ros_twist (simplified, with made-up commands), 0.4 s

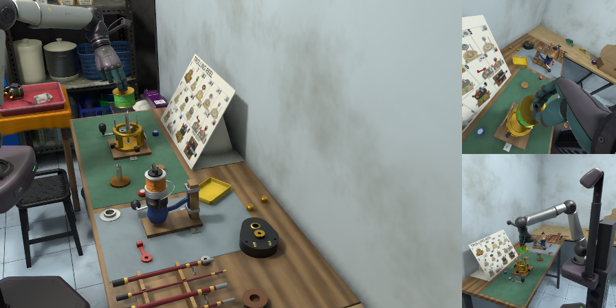R 412 297 239, 22 7 -97, 32 -95 1, 13, tips 15 32 125, 24 61 126, 6 59 125, -10 43 56, -22 42 51. Base. Camera 689 -1187 794, 6 88 -48, 100 -5 3

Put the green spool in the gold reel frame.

twist: {linear: {x: 0.002, y: 0.002, z: -0.022}, angular: {x: -0.03, y: 0.02, z: 0.00}}
gripper: {position: 0.000}
thumb: {thumb_x: 0.000, thumb_y: 0.000, thumb_z: 0.000}
index: {index_x: 0.000, index_y: 0.000, index_z: 0.000}
middle: {middle_x: 0.000, middle_y: 0.000, middle_z: 0.000}
ring: {ring_x: 0.000, ring_y: 0.000, ring_z: 0.000}
little: {little_x: 0.000, little_y: 0.000, little_z: 0.000}
cmd_vel: {linear: {x: 0.000, y: 0.000}, angular: {z: 0.000}}
